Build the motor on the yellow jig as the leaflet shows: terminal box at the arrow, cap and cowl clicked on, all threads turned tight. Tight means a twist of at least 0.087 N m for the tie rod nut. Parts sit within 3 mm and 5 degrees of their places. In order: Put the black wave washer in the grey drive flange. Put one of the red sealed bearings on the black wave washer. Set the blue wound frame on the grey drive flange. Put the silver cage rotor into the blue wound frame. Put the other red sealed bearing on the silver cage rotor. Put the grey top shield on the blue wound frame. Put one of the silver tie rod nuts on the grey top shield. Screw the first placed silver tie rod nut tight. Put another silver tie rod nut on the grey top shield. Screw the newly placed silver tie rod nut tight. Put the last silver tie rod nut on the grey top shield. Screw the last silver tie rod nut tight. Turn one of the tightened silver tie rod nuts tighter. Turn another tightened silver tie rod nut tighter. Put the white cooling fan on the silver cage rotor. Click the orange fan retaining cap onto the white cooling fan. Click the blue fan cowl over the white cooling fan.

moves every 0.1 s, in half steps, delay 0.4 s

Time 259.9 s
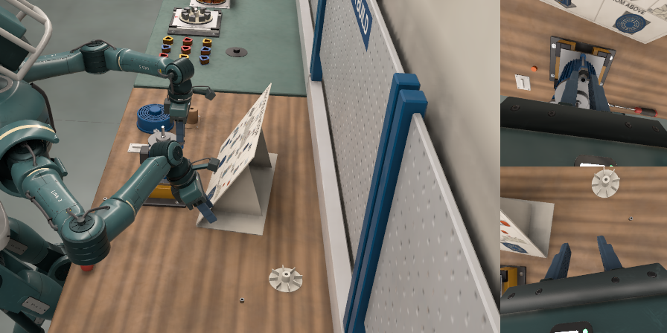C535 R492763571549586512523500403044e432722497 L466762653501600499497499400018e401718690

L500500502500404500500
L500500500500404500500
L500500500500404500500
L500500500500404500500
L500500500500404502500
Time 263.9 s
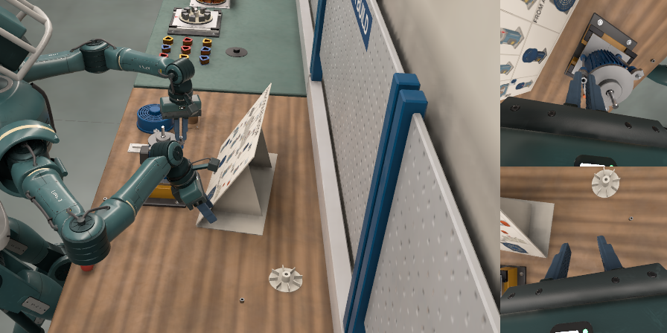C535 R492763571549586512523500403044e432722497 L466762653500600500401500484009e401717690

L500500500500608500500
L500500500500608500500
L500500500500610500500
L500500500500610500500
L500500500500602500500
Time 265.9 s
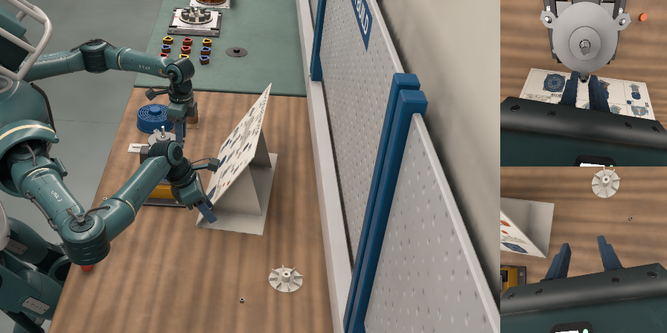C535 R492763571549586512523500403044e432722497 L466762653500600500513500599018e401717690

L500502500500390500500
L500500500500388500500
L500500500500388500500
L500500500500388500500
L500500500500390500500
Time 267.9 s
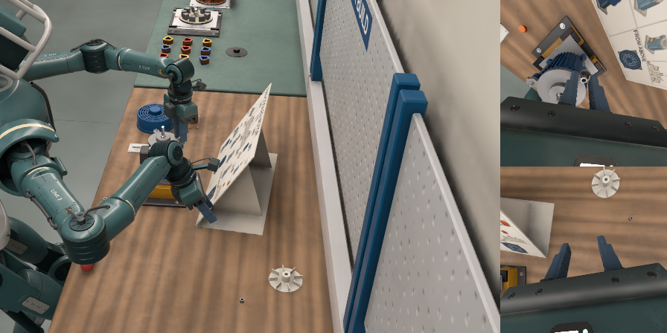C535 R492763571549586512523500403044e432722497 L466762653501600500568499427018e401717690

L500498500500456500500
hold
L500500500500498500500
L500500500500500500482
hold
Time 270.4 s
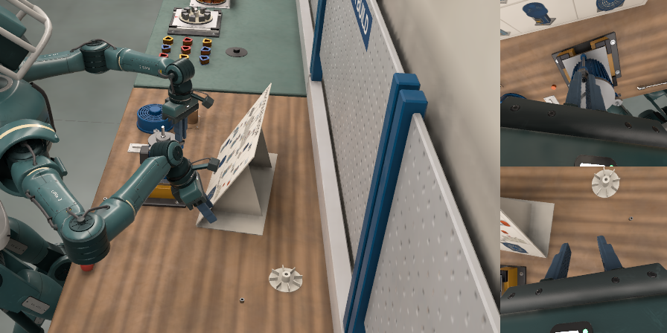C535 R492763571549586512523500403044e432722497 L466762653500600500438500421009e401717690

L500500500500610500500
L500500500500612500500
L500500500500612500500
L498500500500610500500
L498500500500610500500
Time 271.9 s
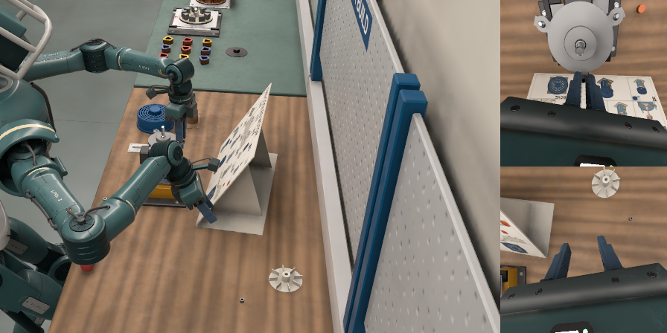C535 R492763571549586512523500403044e432722497 L466762653501600500533500594009e401717690

L500500500500498500500
L500500500500492502500
L500500500500454500500
L500500500500414500500
L500500502500394500500
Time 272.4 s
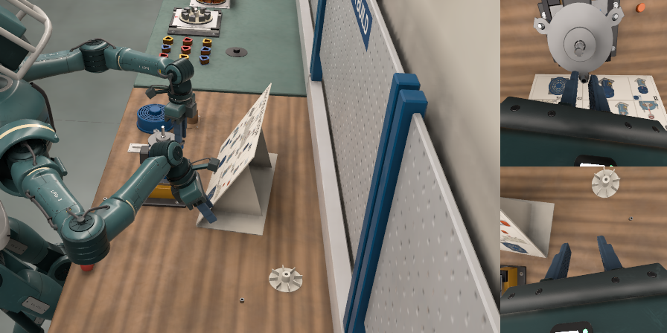C535 R492763571549586512523500403044e432722497 L466762653501600500534500594018e401717690

L500500500500390500500
L502500500500388500500e498508500
L500500500500388500500
L500500500500388500500
L500498500500390500500
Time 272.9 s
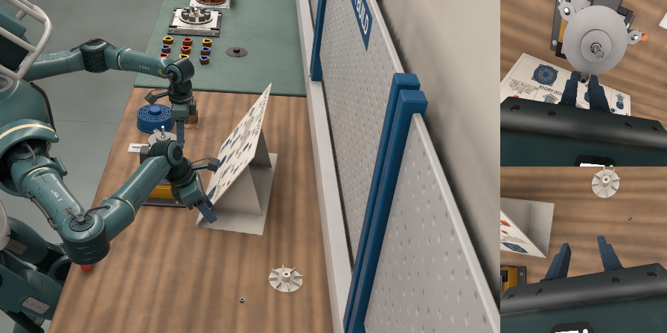C535 R492763571549586512523500403044e432722497 L466762653500600500474500597018e401717690

L500502500500390500500
L500502500500388500500
L500500500500388500500
L500500500500390500500
L500500500500390500500
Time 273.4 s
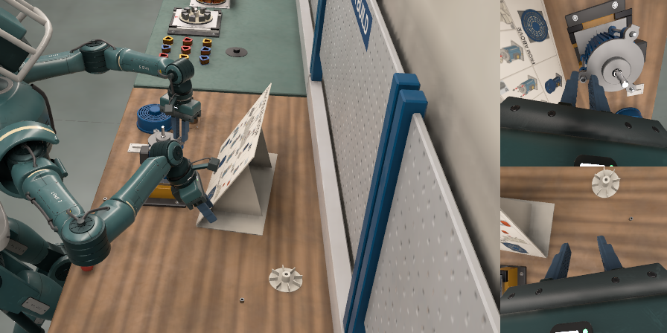C535 R492763571549586512523500403044e432723497 L466762653501600500408501539018e401717690

L500500500500388500500
L500500500500388500500
L500500500500388500500
L500500500500388500500
L500498500500390500500e502506500
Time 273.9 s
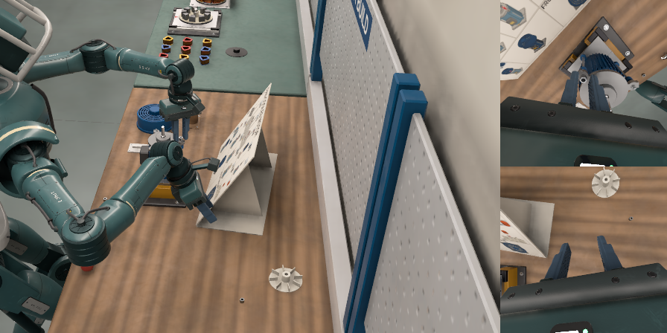C535 R492763571549586512523500403044e432723497 L466762653500600500418500443018e401717690

L500500500500390500500
L500502500500388500500
L500502500500388500500
L500498500500390500500
L500498500500390500500
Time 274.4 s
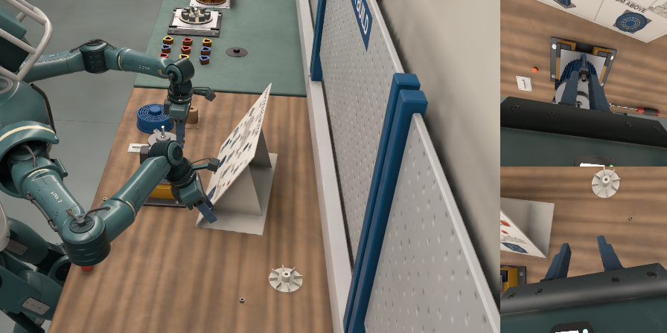C535 R492763571549586512523500403044e432722497 L466762653500600500505500400018e401718690

L500500500500388500500
L500500500500388502500
L500500500500396502500
L500500500500434500500
L500500500500474500500
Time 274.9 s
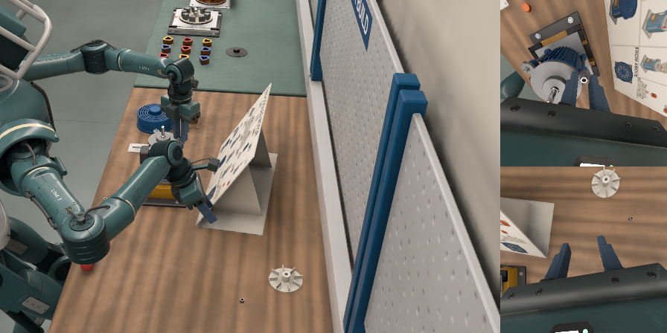C535 R492763571549586512523500403044e432722497 L466762653501600500587499450018e401718690

hold
L500500500500500500482
hold
hold
hold
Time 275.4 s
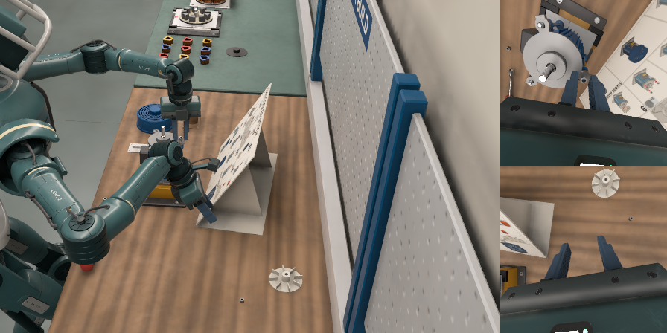C535 R492763571549586512523500403044e432722497 L466762653501600500598499518018e401718690

L500500500500508500500
L500500500500546500500
L500500500500586500500
L500500500500606500500
L500500500500610500500
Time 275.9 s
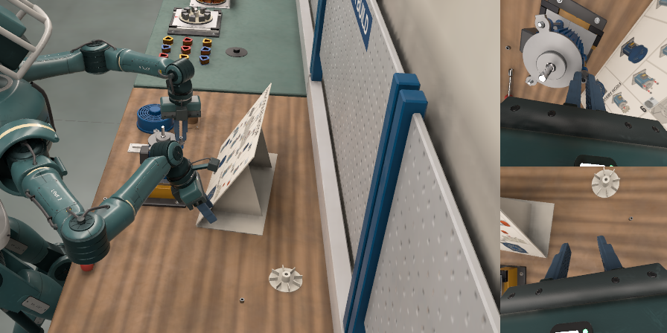C535 R492763571549586512523500403044e432722497 L466762653501600500598499518009e401718690

L500500500500612500500
L498500500500612500500
L498500500500610500500
L498500500500610500500
L498500500500612500500
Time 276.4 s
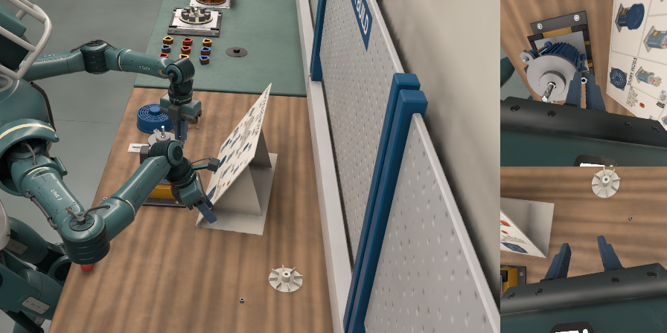C535 R492763571549586512523500403044e432722497 L466762653500600500586499450009e401718690

L498500500500612500500
L498500500500612500500
L498500500500612500500
L498500500500612500500
L498500500500610500500
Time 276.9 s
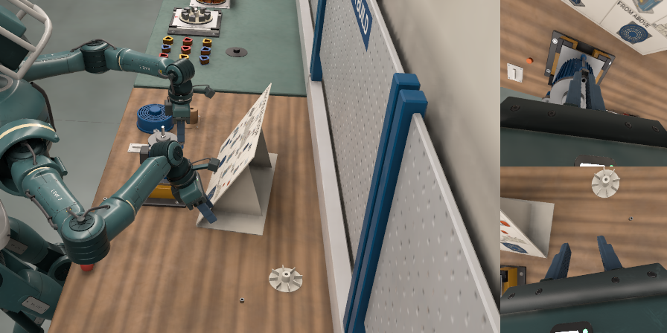C535 R492763571549586512523500403044e432722497 L466762653500600500504500400009e401717690

L498500500500610500500
L498500500500612500500
L500500500500612500500
L500500500500612500500
L500500500500610500500
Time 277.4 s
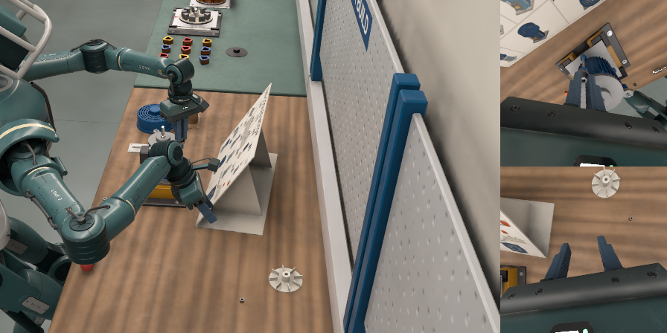C535 R492763571549586512523500403044e432722497 L466762653501600500417501444009e401717690

L500500500500610500500
L500500500500612500500
L500500500500612500500
L500500500500610500500
L500500500500610500500
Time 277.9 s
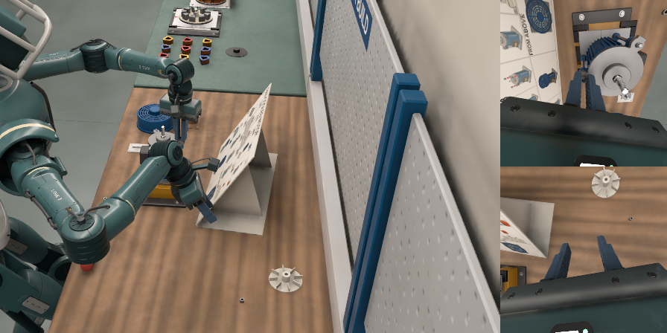C535 R492763571549586512523500403044e432722497 L466762653501600500408501540009e401717690

L500500500500612500500
L500500500500604500500
L500500500500566500500
L500500500500526500500
hold
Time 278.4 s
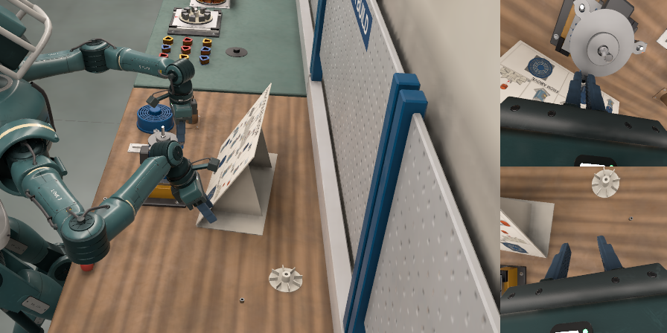C535 R492763571549586512523500403044e432722497 L466762653500600500494500600009e401717690

hold
L500500500500500500510
L500500500500500500509
hold
hold
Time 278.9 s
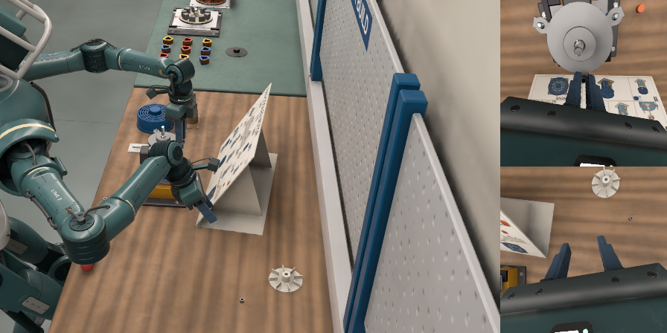C535 R492763571549586512523500403044e432722497 L466762653500600500534500594009e401717690

L500500500500492500500
L500500500500456500500
L500500500500414500500e500508500
L500500500500394500500
L500502500500390500500
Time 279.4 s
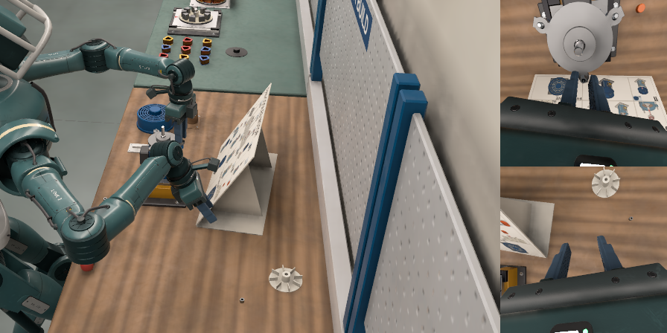C535 R492763571549586512523500403044e432722497 L466762653500600500534500594018e401717690

L500500500500388500500
L500500500500388500500
L500500500500388500500
L500500500500390500500
L500500500500390500500
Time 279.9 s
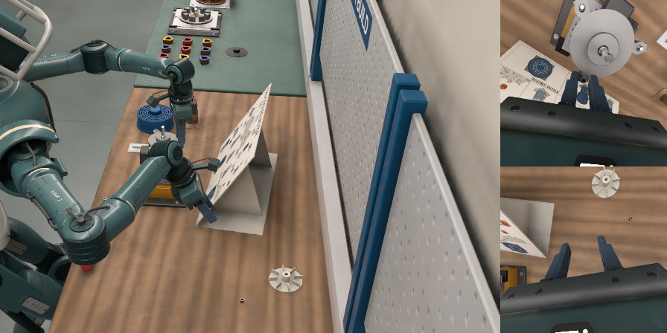C535 R492763571549586512523500403044e432722497 L466762653500600500464500593018e401718690

L500500500500388500500
L500500500500388500500
L500500500500388500500
L500500500500388500500
L500500500500390500500
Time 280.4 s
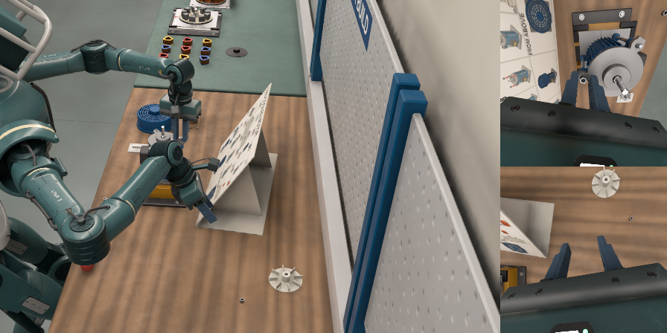C535 R492763571549586512523500403044e432722497 L466762653500600500402500520018e401718690

L500500500500390500500
L500500500500388500500
L500500500500388500500
L500500500500390500500
L500500500500390500500
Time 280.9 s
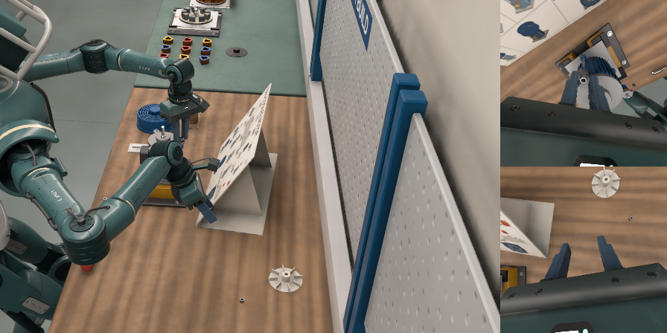C535 R492763571549586512523500403044e432722497 L466762653501600500431500428018e401717690

L500500500500388500500e502508498
L500500500500388500500
L500500500500388500500
L500498500500390500500
L500500500500390500500
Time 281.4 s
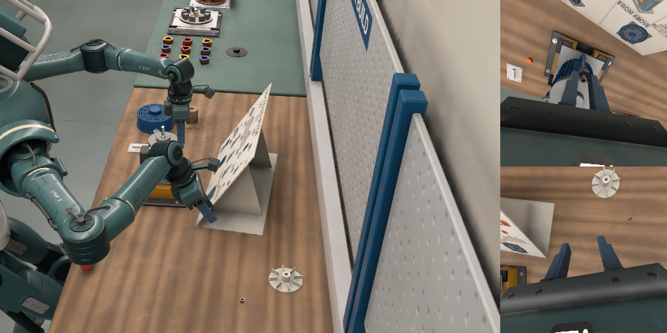C535 R492763571549586512523500403044e432722497 L466762653501600500534500406018e401718690

L500500500500388500500
L500500500500396500500
L500500500500434500500
L500500500500474500500
hold
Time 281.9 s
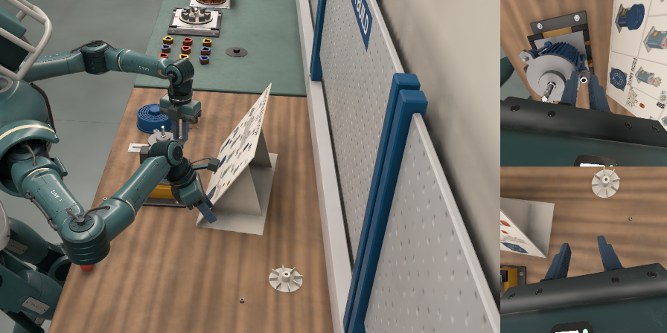C535 R492763571549586512523500403044e432722497 L466762653501600500595499468018e401718690

L500500500500500500482
hold
hold
hold
L500500500500508500500
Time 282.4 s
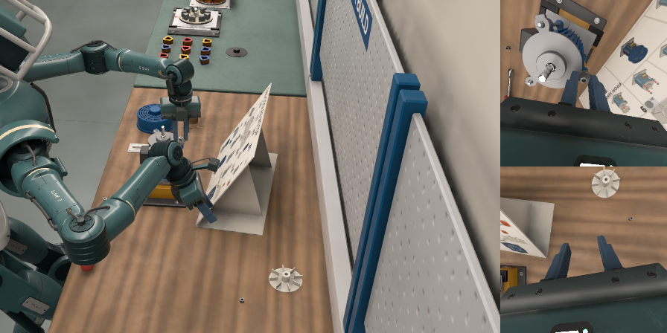C535 R492763571549586512523500403044e432722497 L466762653501600500598499518016e401718690

L500500500500546500500
L500500500500586500500
L500500500500606500500
L500500500500610500500
L500500500500612500500
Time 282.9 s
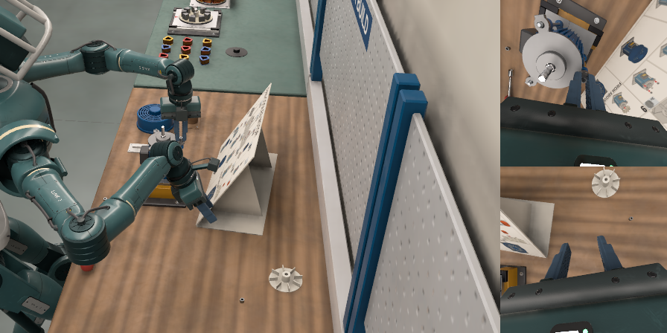C535 R492763571549586512523500403044e432722497 L466762653501600500599499513009e401718690

L500500500500612500500
L500500500500610500500
L500500500500610500500
L500500500500612500500
L500500500500612500500
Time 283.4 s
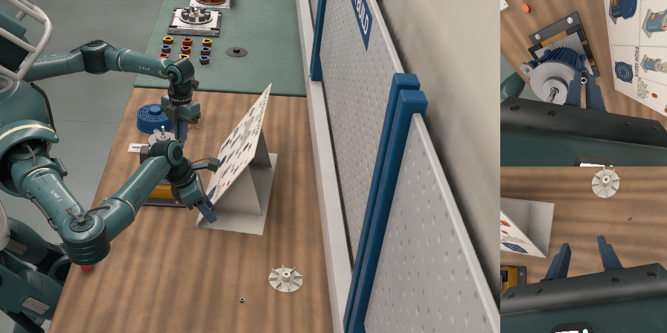C535 R492763571549586512523500403044e432722497 L466762653501600500567499426009e401718690

L500500500500610500500
L500500500500610500500
L500500500500612500500
L500500500500612500500
L500500500500612500500
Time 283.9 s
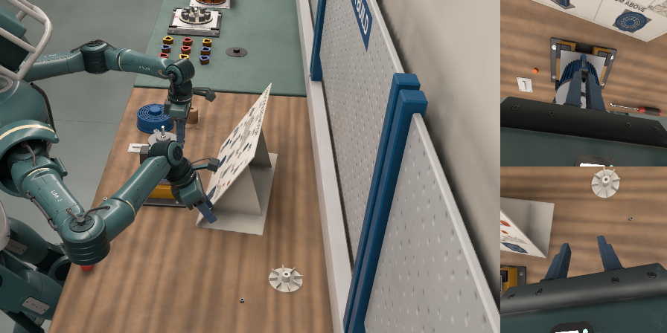C535 R492763571549586512523500403044e432722497 L466762653500600500483500401009e401718690

L500500500500610500500
L500500500500610500500
L500500500500612500500
L500500500500612500500
L500500500500612500500
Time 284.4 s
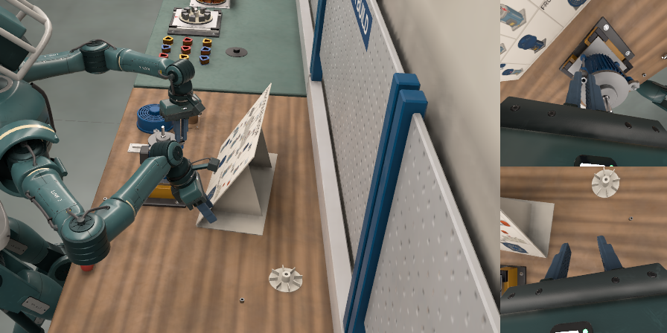C535 R492763571549586512523500403044e432722497 L466762653500600500404500471009e401717690

L500500500500612500500
L500500500500610500500
L500500500500610500500
L500500500500612500500
L500500500500612500500
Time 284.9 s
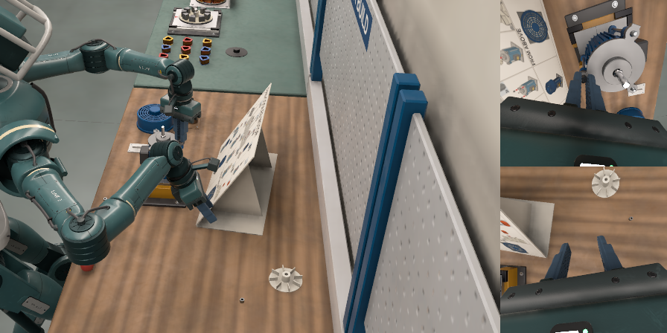C535 R492763571549586512523500403044e432722497 L466763653501600500418500557009e401717690

L500500500500604500500
L500500500500566500500
L500500500500526500500
hold
hold
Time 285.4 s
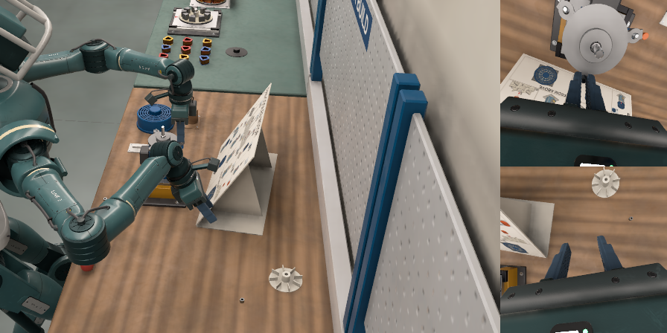C535 R492763571549586512523500403044e432722497 L466763653501600500505500600009e401717690

L500500500500500500510
L500500500500500500509
hold
hold
L500500500500492500500
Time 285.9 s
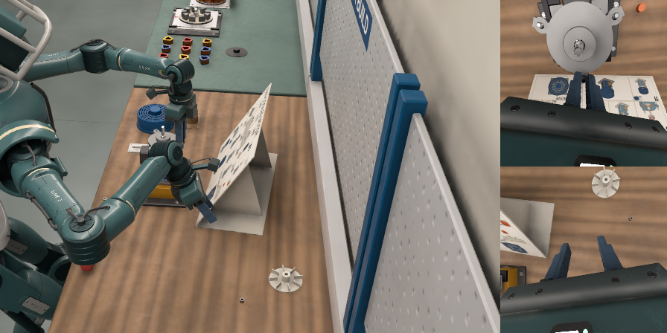C535 R492763571549586512523500403044e432722497 L466763653500600500534500594009e401717690

L500500500500454500500
L500500500500414500500
L500500500500394500500
L500500500500390500500
L500500500500388500500
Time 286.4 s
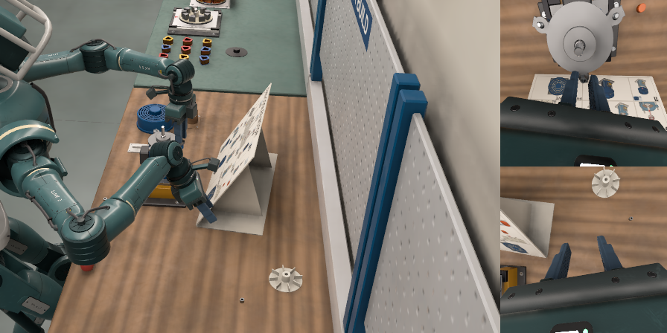C535 R492763571549586512523500403044e432722497 L466763653500600500532500595018e401717690

L500500500500388500500e500506500
L500500500500388500500
L500500500500390500500
L500500500500390500500
L500500500500388500500
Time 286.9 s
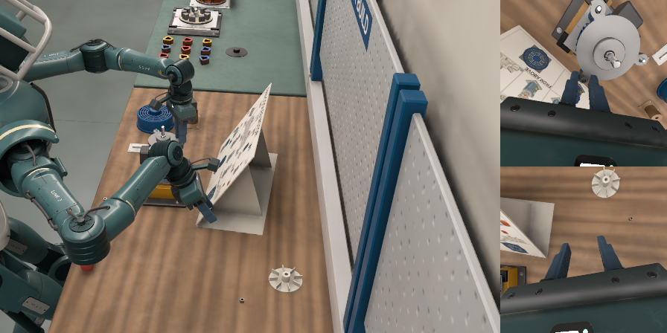C535 R492763571549586512523500403044e432722497 L466763653501600500446501584018e401717690

L500500500500388500500
L500500500500390500500
L500500500500390500500
L500500500500388500500
L500500500500388500500
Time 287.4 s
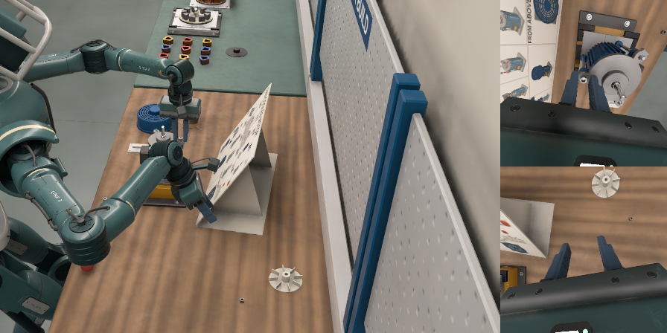C535 R492763571549586512523500403044e432723497 L466763653501600500400501499018e401717690

L500500500500388500500
L500500500500390500500
L500500500500390500500e498508502
L500500500500388500500
L500500500500388500500
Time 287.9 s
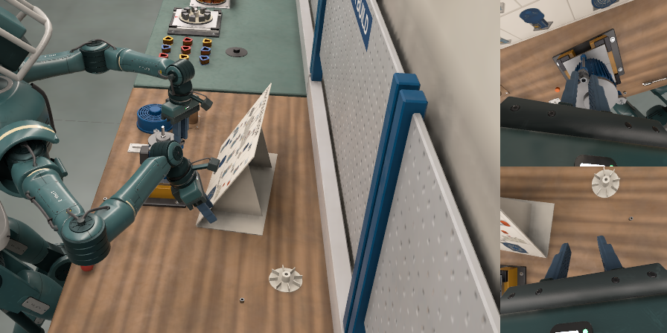C535 R492763571549586512523500403044e432723497 L466763653500600500456500410018e401717690

L500500500500388500500
L500500500500390500500
L500500500500390500500
L500500500500388500500
L500500500500388500500
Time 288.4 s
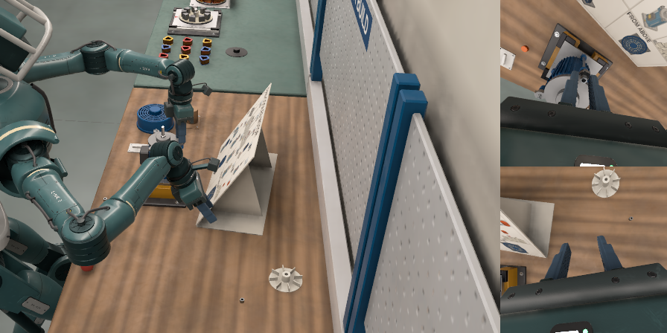C535 R492763571549586512523500403044e432723497 L466763653500600500543500410018e401718690

L500500500500396500500
L500500500500434500500
L500500500500474500500
hold
L500500500500500502482
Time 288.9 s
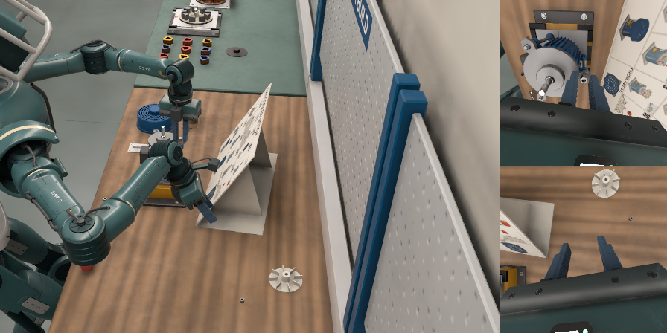C535 R492763571549586512523500403044e432723497 L466763653501600500600499498018e401718690

hold
hold
hold
L500500500500508498500
L500500500500546498500
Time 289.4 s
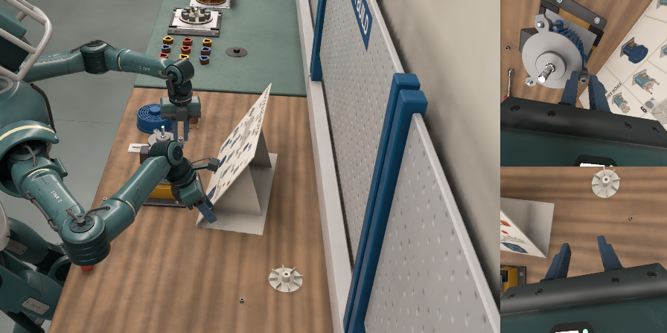C535 R492763571549586512523500403044e432723497 L466763653500600500598500518016e401718690

L500500500500586500500
L500500500500606500500
L500500500500610500500
L500500500500612500500
L500500500500612500500
